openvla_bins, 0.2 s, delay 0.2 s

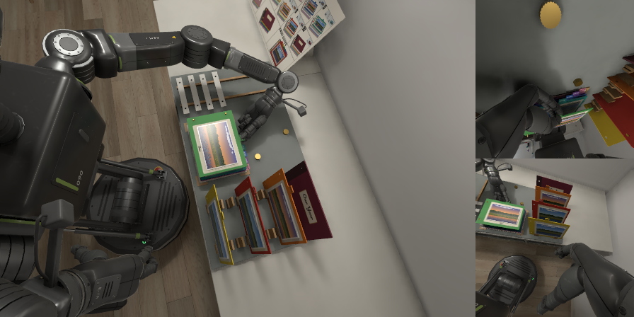R -221 169 439, -49 3 87, 85 25 46, 96, tips 15 -12 123, 23 106 124, 6 106 125, -10 40 66, -22 39 60. L 17 -71 796, -61 67 -42, 29 -31 -91, 0, tips 15 -41 124, 24 -51 124, 6 -54 125, -10 -43 56, -22 -42 51. Base. Camera 1592, 9 -32 -94

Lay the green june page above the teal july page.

128 128 128 128 128 128 255 128 128 128 128 128 128 128 128 128 128 128 128 128 128 128 128 127 126 120 131 126 0 128 128 128 128 128 128 128 128 128 128 128 128 128 128 128 128 128 128
